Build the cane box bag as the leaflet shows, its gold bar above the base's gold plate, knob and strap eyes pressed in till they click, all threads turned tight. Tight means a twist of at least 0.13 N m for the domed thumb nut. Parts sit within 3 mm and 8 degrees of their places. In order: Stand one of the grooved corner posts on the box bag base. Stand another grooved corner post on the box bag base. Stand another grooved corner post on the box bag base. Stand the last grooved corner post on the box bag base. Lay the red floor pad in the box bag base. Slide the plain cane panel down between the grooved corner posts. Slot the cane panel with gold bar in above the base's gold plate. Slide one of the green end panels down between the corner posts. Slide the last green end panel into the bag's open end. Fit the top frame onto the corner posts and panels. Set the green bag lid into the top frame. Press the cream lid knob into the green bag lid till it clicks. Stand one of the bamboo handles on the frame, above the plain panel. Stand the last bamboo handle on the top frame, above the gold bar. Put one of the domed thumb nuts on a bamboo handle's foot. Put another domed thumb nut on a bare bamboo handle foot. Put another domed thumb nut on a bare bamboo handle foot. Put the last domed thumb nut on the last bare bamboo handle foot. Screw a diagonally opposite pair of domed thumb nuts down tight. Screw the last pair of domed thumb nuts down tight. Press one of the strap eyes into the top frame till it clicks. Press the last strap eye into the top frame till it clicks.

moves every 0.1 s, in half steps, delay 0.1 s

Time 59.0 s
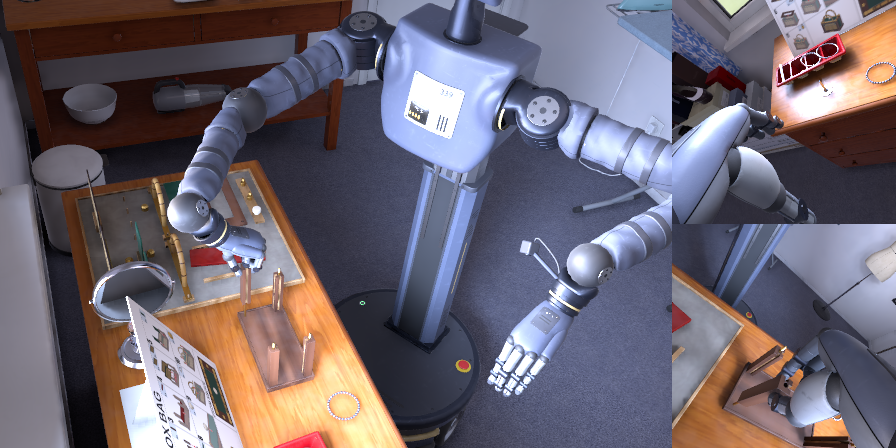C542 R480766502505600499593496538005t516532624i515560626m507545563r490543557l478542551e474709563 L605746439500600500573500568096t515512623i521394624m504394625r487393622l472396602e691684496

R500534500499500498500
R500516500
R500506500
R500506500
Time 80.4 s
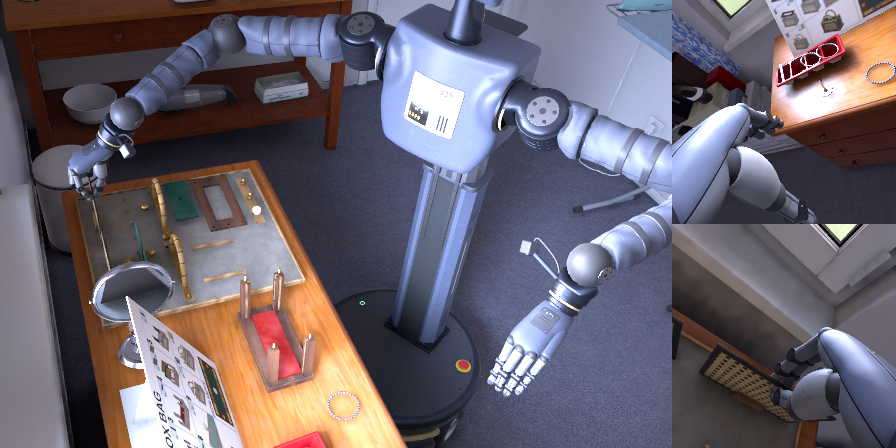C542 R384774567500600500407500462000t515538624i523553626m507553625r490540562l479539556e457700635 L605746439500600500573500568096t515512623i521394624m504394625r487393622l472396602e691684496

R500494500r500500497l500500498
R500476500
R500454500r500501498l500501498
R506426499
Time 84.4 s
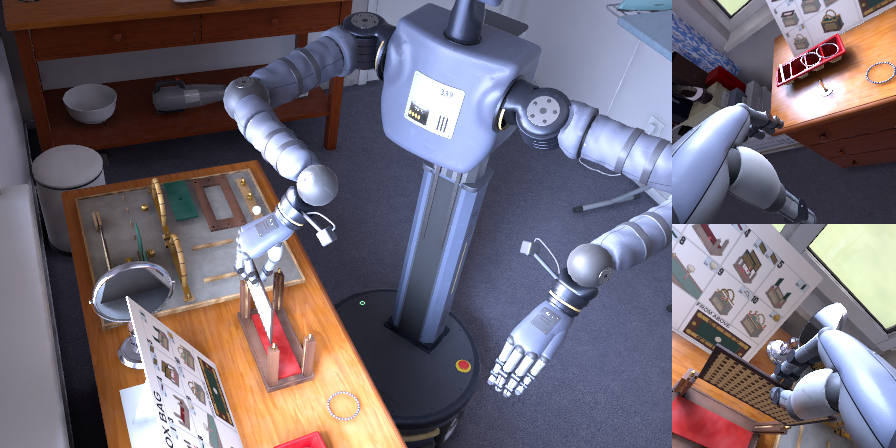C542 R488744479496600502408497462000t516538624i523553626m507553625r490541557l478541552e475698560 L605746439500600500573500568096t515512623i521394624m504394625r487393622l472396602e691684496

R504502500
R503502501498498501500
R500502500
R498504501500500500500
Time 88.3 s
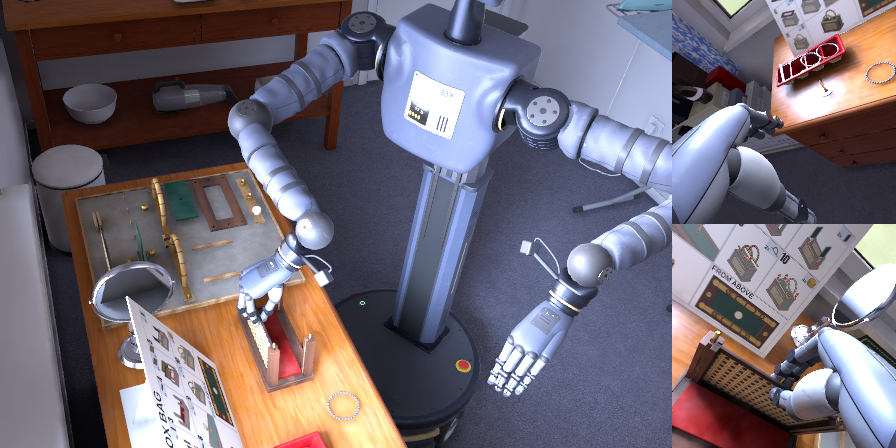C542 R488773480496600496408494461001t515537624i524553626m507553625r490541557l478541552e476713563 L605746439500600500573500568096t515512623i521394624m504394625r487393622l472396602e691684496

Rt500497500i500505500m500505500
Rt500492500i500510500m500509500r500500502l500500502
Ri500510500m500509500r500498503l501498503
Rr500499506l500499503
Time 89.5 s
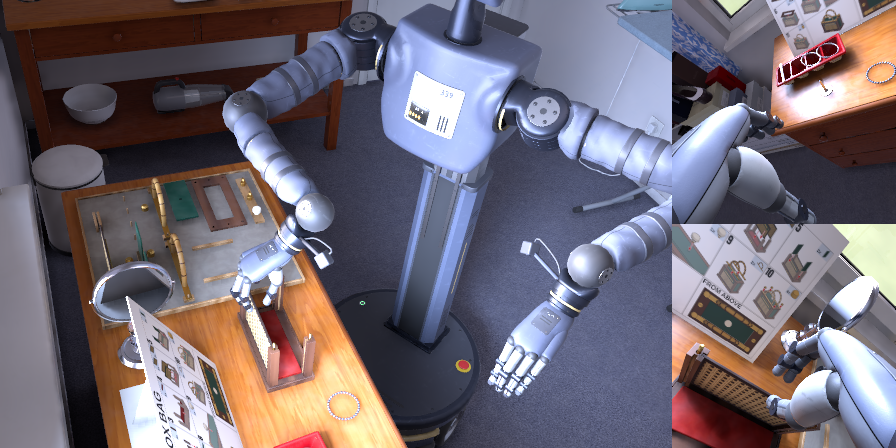C542 R487761485496600496408494461022t515528624i523565626m506565625r490540566l478540558e470707569 L605746439500600500573500568096t515512623i521394624m504394625r487393622l472396602e691684496

R446480586e447484584
R437488588501500497500l500499501e451486593
R431492582l500499501e458486594
R426496575504502498500e466486593
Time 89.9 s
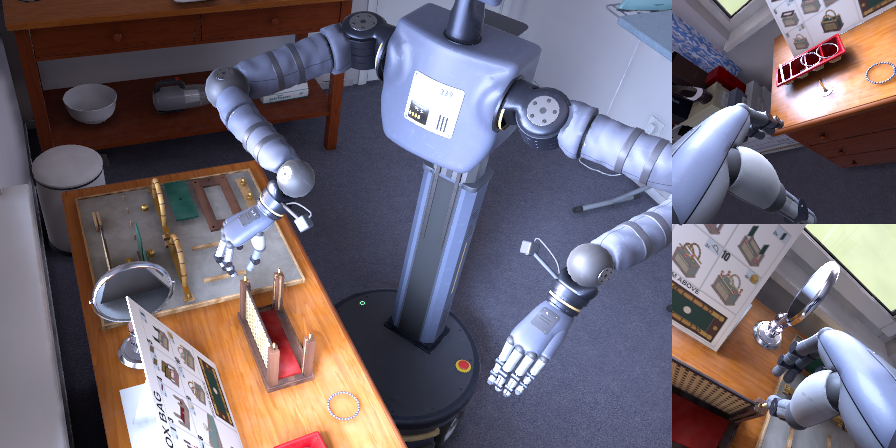C542 R474757503497600496408495461022t515528624i523565626m506565625r490540566l479539559e459703589 L605746439500600500573500568096t515512623i521394624m504394625r487393622l472396602e691684496

R418500568e473484590
R412502559502500499500
R406506551501500497500
R401508542
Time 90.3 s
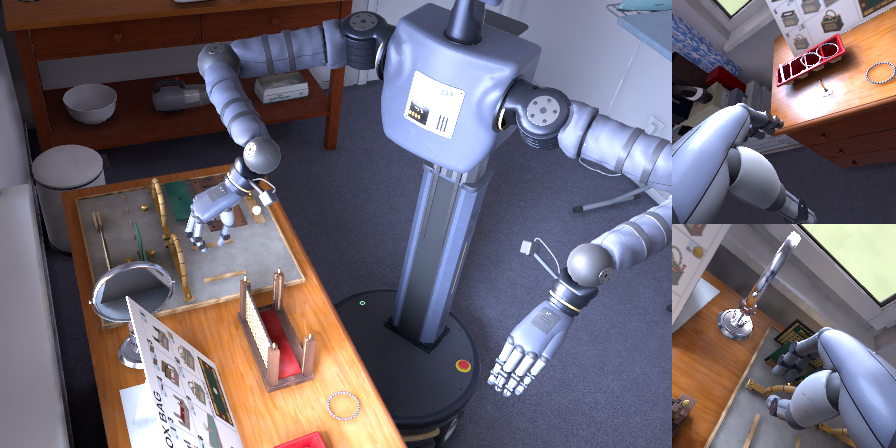C542 R456757518498600498408497461022t515528624i523565626m506565625r490540566l479539560e454701607 L605746439500600500573500568096t515512623i521394624m504394625r487393622l472396602e691683496

R399510532502500499500
R398510520502500499500e497488529
R395512510
R394514502502502499500
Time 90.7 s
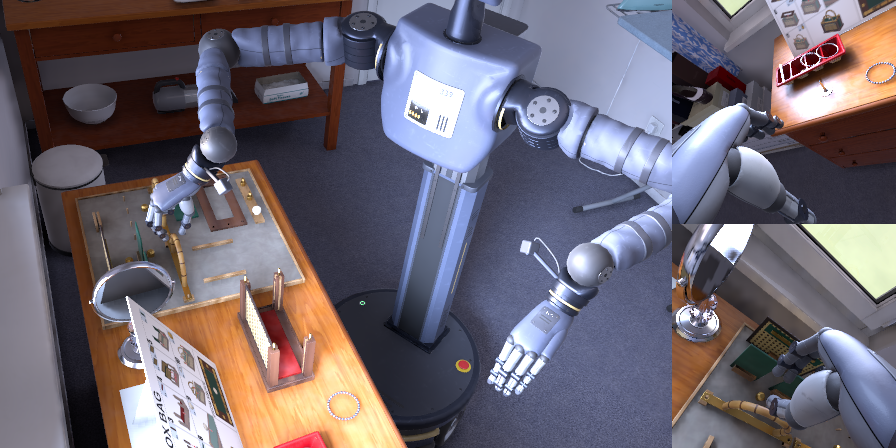C542 R434759524499600499408499462022t515528624i523565626m506565625r490540566l479539560e454699615 L605746439500600500573500568096t515512623i521394624m504394625r487393622l472396602e691683496

R397518492
R399520482500500500500
R414524478
R436526477
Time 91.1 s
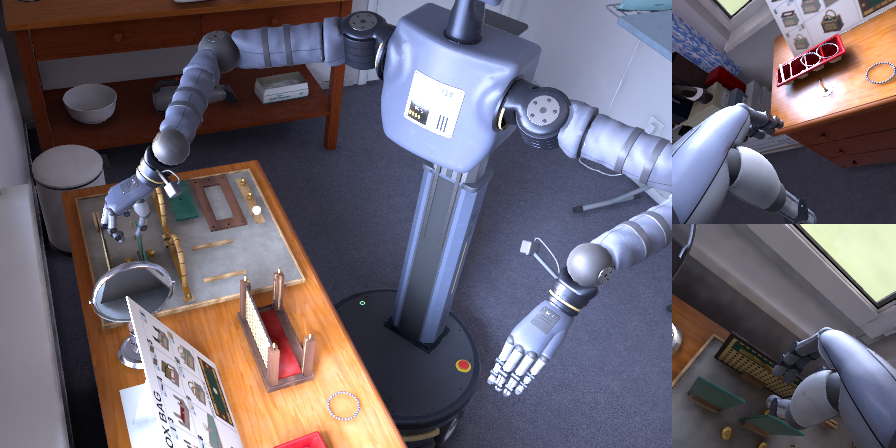C542 R411763522500600500407500462022t515528624i523565626m506565625r490540566l479539560e455701608 L605746439500600500573500568096t515512623i521394624m504394625r487393622l472396602e691683496

R460520482
R485510491
hold
hold
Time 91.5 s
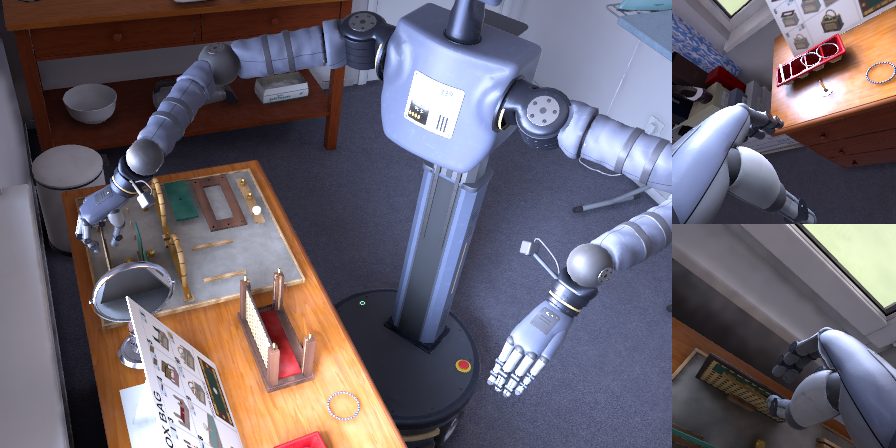C542 R404767519500600500408500462022t515528624i523565626m506565625r490540566l479539560e455703603 L605746439500600500573500568096t515512623i521394624m504394625r487393622l472396602e691683496

R500500500
hold
hold
R500516500
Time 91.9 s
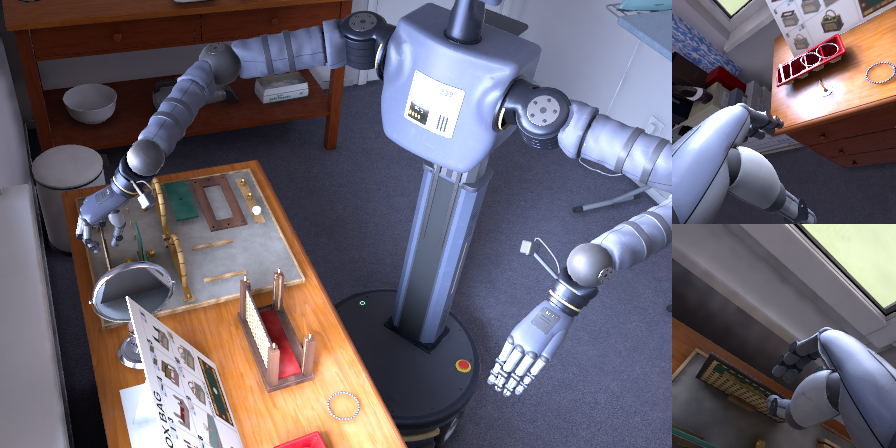C542 R404767519500600500407499462022t515528624i523565626m506565625r490540566l479539560e455703603 L605746439500600500573500568096t515512623i521394624m504394625r487393622l472396602e691683496

R499530498
R499534498e503510486
R499528498e502506488
R498516501
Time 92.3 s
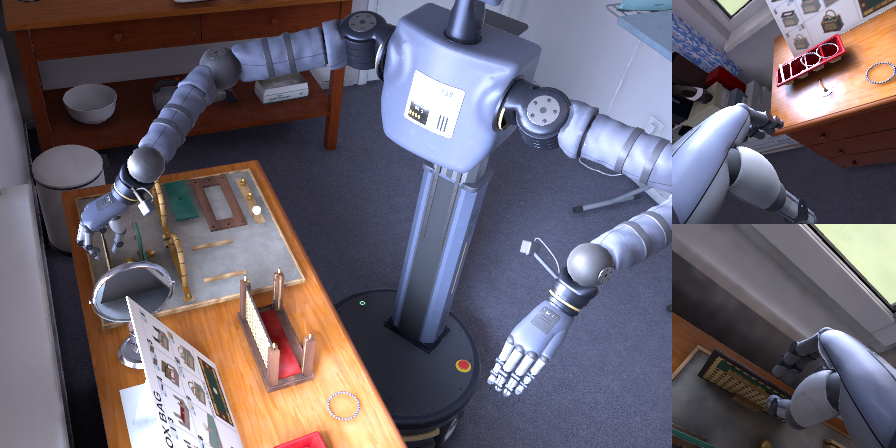C542 R404773519500600500407500462022t515528624i523565626m506565625r490540566l479539560e456705601 L605746439500600500573500568096t515512623i521394624m504394625r487393622l472396602e691683496

R501504502
hold
hold
Rt500504500i500494500m500496500
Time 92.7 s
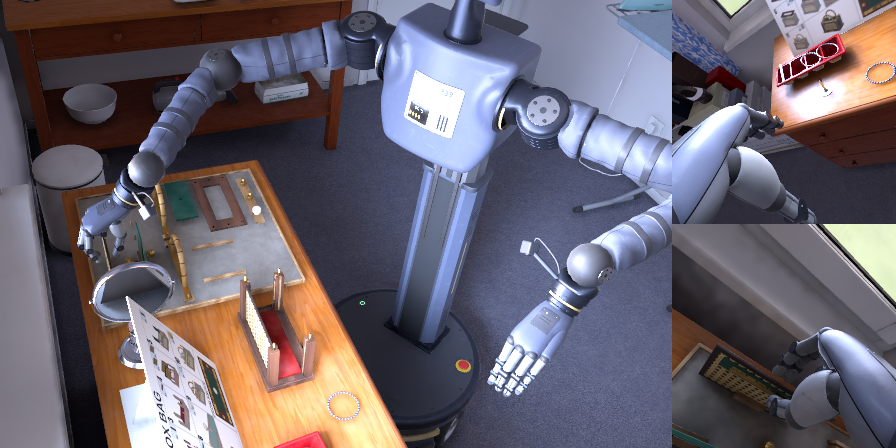C542 R404774519500600500407499462022t515528624i523565626m506565625r490540566l479539560e456705601 L605746439500600500573500568096t515512623i521394624m504394625r487393622l472396602e691683496

Rt500505500m500495500
Ri500493499m500495500
R500500500t499504500i500493499m500495500
Rt499504500i500494500m500495500
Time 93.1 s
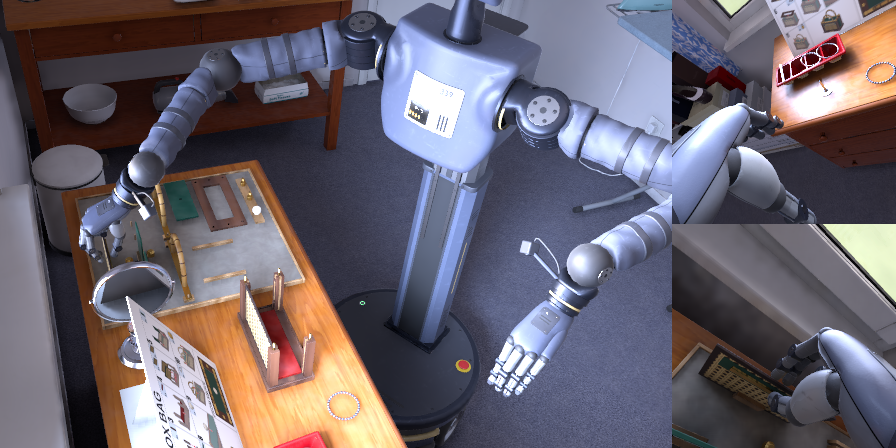C542 R404774519500600500407499462011t516533624i524558625m506560625r490540566l479539560e456705601 L605746439500600500573500568096t515512623i521394624m504394625r487393622l472396602e691683496

Rt500504500i500496500m500495500
Rt500505500i500496500m500495500
Rt500505500m500495500
Rt500502499i499498499m500500499
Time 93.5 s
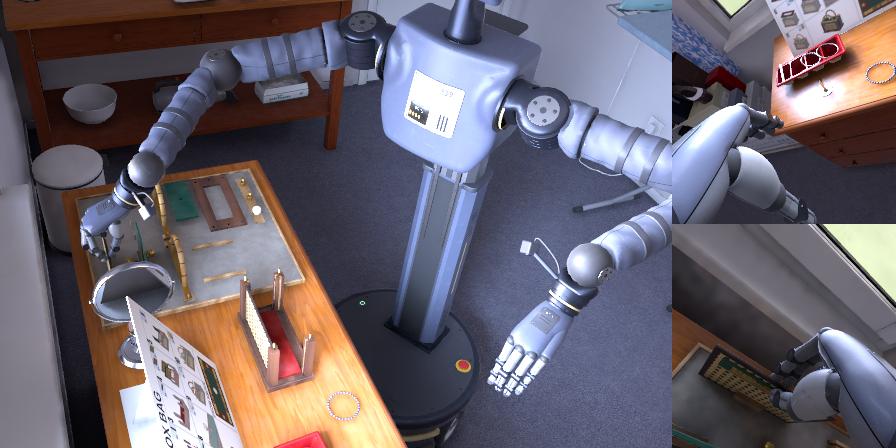C542 R404774519500600500407499462001t515537625i524553626m506554625r490540566l479539560e456705601 L605746439500600500573500568096t515512623i521394624m504394625r488393622l472396602e691683496

Rt501506497i499496498m500499498r500500498l500500498
Rt501507497r500500497l501500497
Rt501507498i499495499m500497499
Rr500500497l501501497
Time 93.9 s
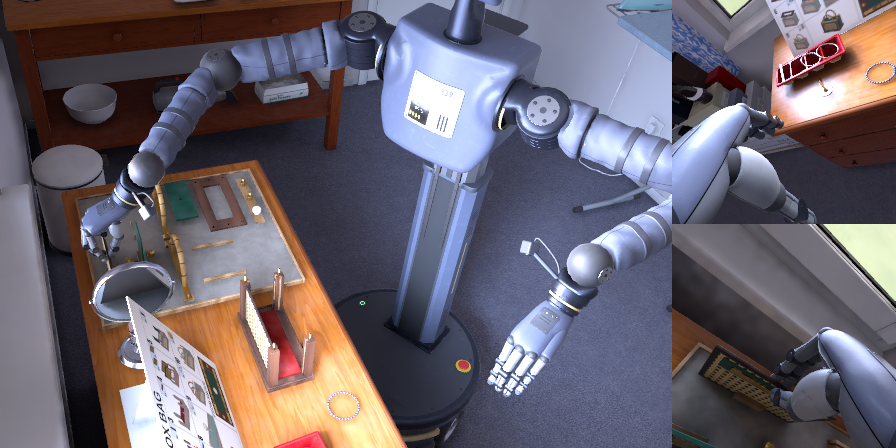C542 R404774519500600500407499462000t515538624i524553625m506554624r490540563l479539557e456705601 L605746439500600500573500568096t515512623i521394624m504394625r487393622l472396602e691683496

Ri499495498r500500497
Rt501507498l500500498
Rm500499500r499501497l500500498
R500498500
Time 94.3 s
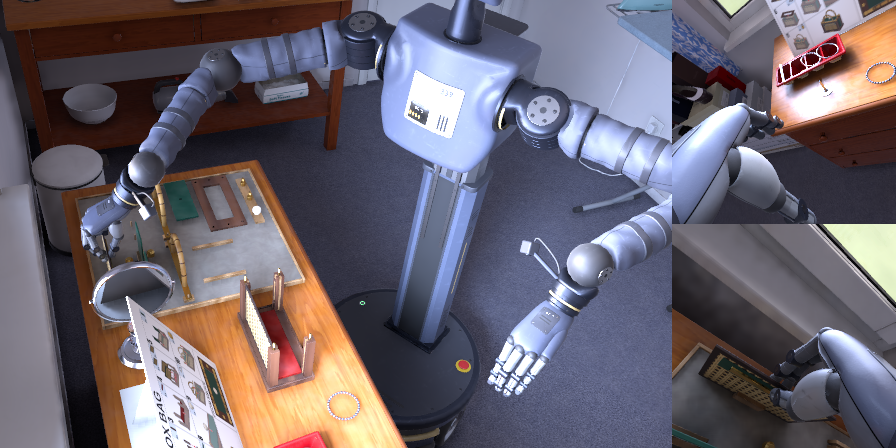C542 R404774519500600500407499462000t515538624i524552625m506553625r491540560l479540555e456705601 L605746439500600500573500568096t515512623i521394624m504394625r487393622l472396602e691683496

R500494500
R500476500m500498499r500501499l500501499
R503454501
R508430503
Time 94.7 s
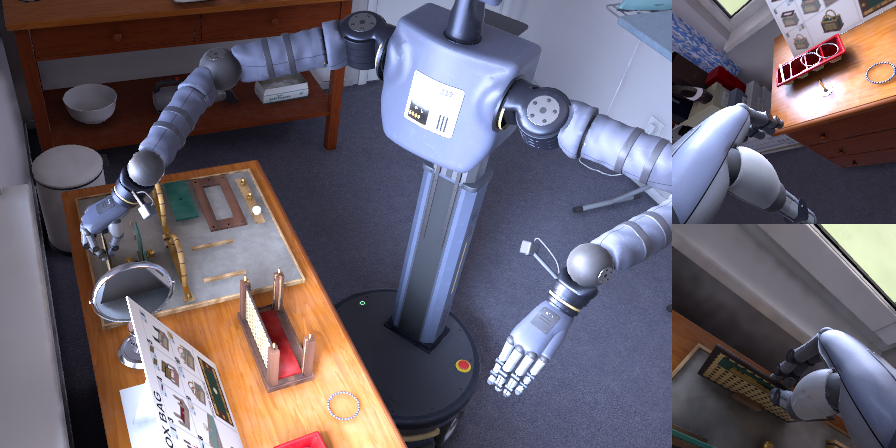C542 R404771519500600500407499462000t515538624i524552625m506553625r490541558l479541553e456703603 L605746439500600500573500568096t515512623i521394624m504394625r487393622l472396602e691683496

R514412507502500499500
R532408513
R552414519e491460541
R567424524
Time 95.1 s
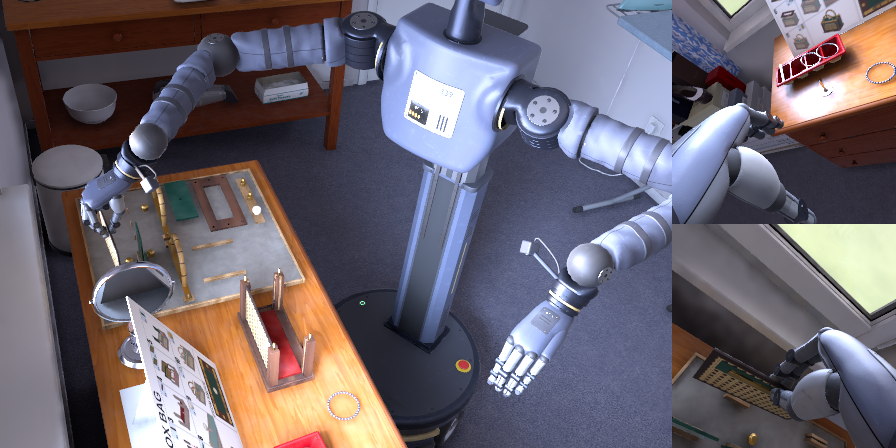C542 R409753521499600500407500462000t515538624i524552625m507553625r490542558l478541553e454695610 L605746439500600500573500568096t515512623i521394624m504394625r487393622l472396602e691683496

R577434523
R587444520
R592452517502500499500
R597460513
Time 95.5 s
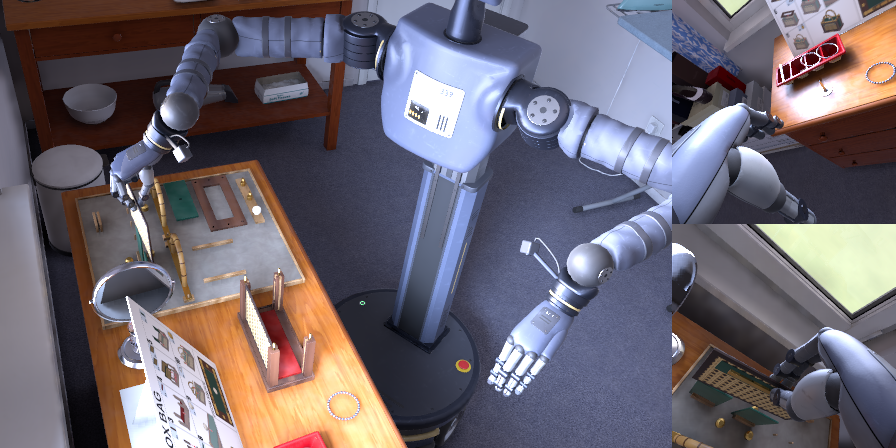C542 R426739525499600500407499462000t515538624i524552625m507553625r490542558l478541553e453691617 L605746439500600500573500568096t515512623i521394624m504394625r487393622l472396602e691683496

R598466506504500498500e498482496
R600472501
R603476493
R604480484
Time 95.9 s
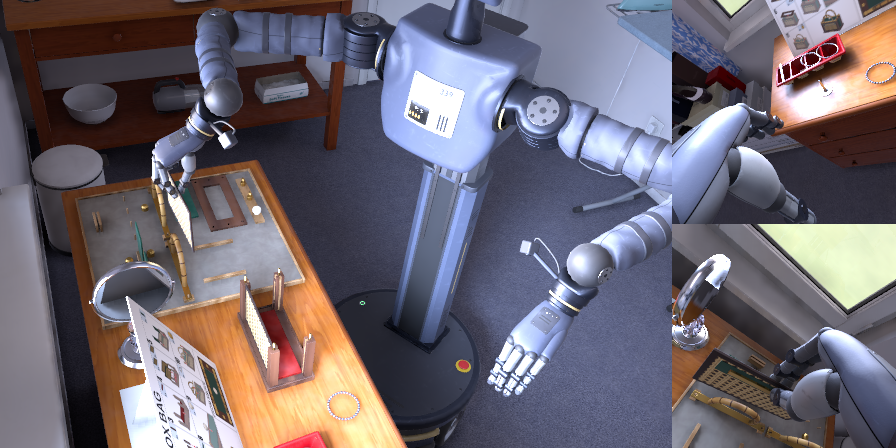C542 R448732527499600501407500462000t515538624i524552625m507553625r490542558l478541553e453688614 L605746439500600500573500568096t515512623i521394624m504394625r487393622l472396602e691684496

R603484476502500499500
R601490468e507490421
R600494459
R596498450502500499500e524484403
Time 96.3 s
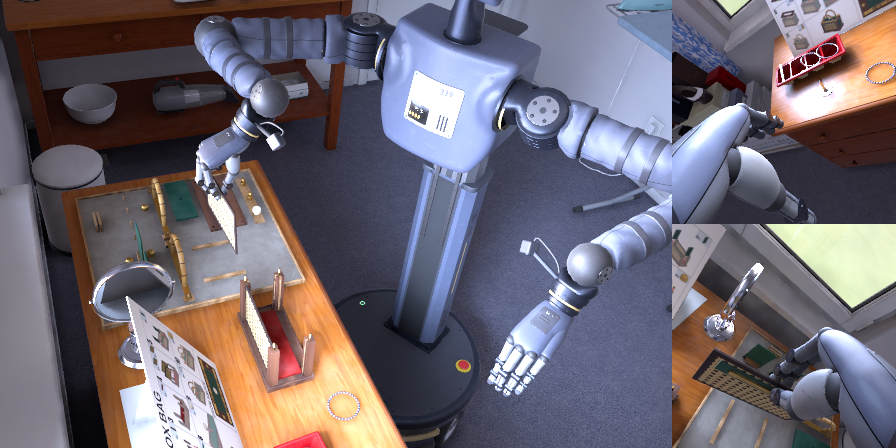C542 R470728521499600502407500462000t515538624i524552625m507553625r490542558l478541553e455687598 L605746439500600500573500568096t515512623i521394624m504394625r487393622l472396602e691684496

R591502444e530458402
R584506436502500499500e539444403
R577510430e548454403
R568518425e552484408
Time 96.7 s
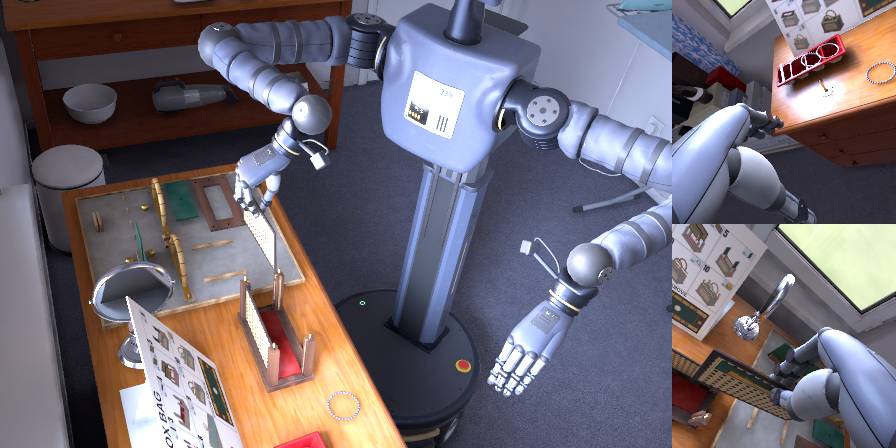C542 R489729508499600503407500462000t515538624i524552625m507553625r490542558l478541553e463678576 L605746439500600500573500568096t515512623i521394624m504394625r487393622l472396602e691683496

R559524420500500500500e554506414
R548536423
R538544431500500500500
R523546453t502507498r500501499
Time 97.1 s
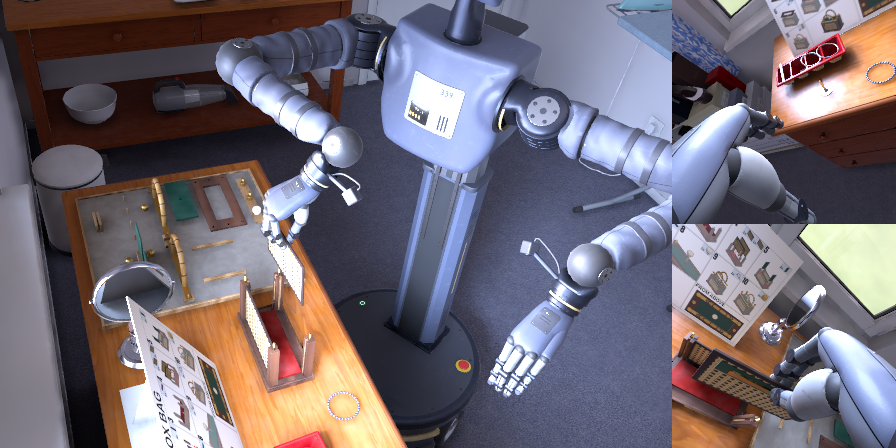C542 R501736491499600504407501463000t515538624i524552625m507553625r490542558l478541553e474681559 L605746439500600500573500568096t515512623i521394624m504394625r487393622l472396602e691684496

R509538476
R501522493
hold
hold
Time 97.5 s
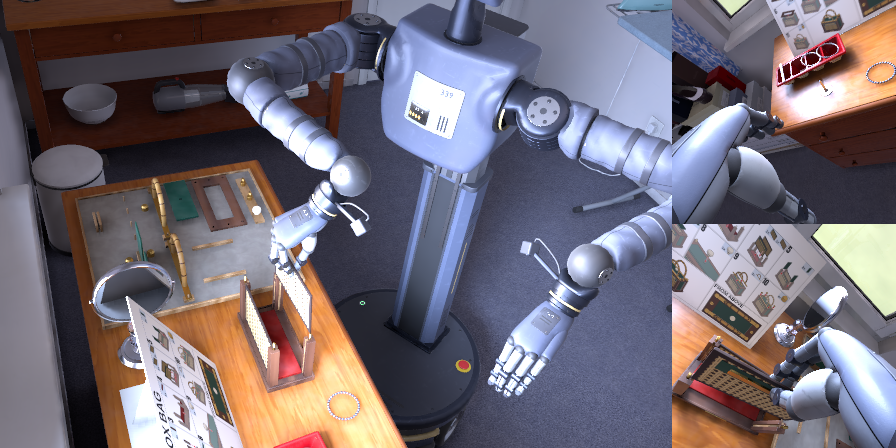C542 R503742486499600504407501463000t515538624i524552625m507553625r490542557l479541553e477684556 L605746439500600500573500568096t515512623i521394624m504394625r487393622l472396602e691684496

hold
R507504501502504504500
R514508503503510507500
R514508503503510507500
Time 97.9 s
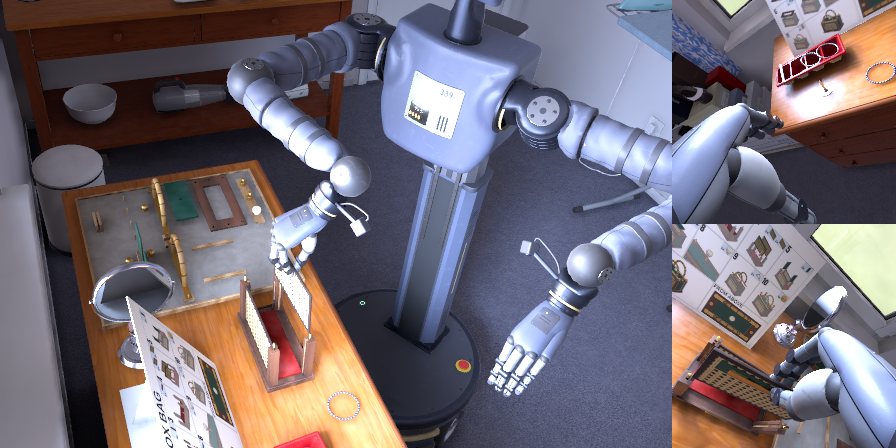C542 R504743486497600505406499465000t515538624i524552625m507553625r490542557l479541553e479685554 L605746439500600500573500568096t515512623i521394624m504394625r487393622l472396602e691684496

R510504502502506506500
hold
R501502502
R498504501
